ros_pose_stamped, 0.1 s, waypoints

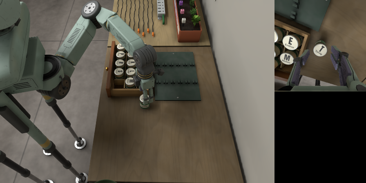R 607 -62 102, 0 0 -100, 18 -98 0, 66. Base. Camera 491 -619 930, 8 57 -82, 98 -19 -3
pose: {position: {x: 0.6072, y: -0.0616, z: 0.1017}, orientation: {x: 0.996, y: 0.089, z: -0.002, w: 0.002}}
gripper: {position: 0.0656}
base: {forward: 0.0000, left: 0.0000, turn_left: 0.000}

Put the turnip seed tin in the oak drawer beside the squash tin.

pose: {position: {x: 0.6072, y: -0.0616, z: 0.0917}, orientation: {x: 0.996, y: 0.094, z: 0.000, w: 0.001}}
base: {forward: 0.0000, left: -0.0008, turn_left: 0.000}
